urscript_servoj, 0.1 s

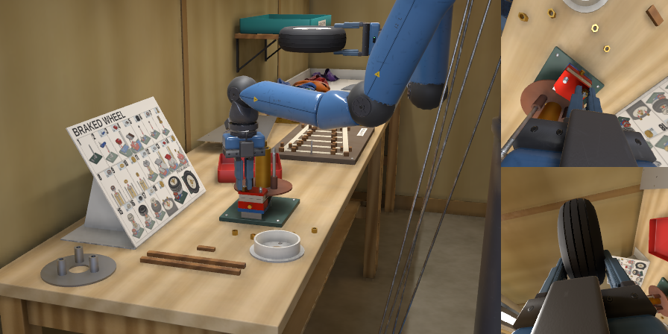R joints 84 -8 124 89 -87 26, 334 -492 402, 100 5 0, 0 0 -100, 68. L joints -22 17 79 0 -96 136, 506 40 97, 0 0 -100, 92 40 0, 12. Torso joints 818. Camera 179 1456 556, 21 -94 -28, -98 -21 -1
servoj([1.4648, -0.1362, 2.1596, 1.5452, -1.5226, 0.4507]) # right
rq_move(71) # right
servoj([-0.3899, 0.2938, 1.3779, 0.0005, -1.6710, 2.3757]) # left
rq_move(222) # left
set_torso([0.818])

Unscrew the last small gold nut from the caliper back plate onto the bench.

servoj([1.4662, -0.1413, 2.1529, 1.5709, -1.5124, 0.4363]) # right
rq_move(99) # right
servoj([-0.3912, 0.2918, 1.3764, 0.0005, -1.6676, 2.3770]) # left
rq_move(182) # left
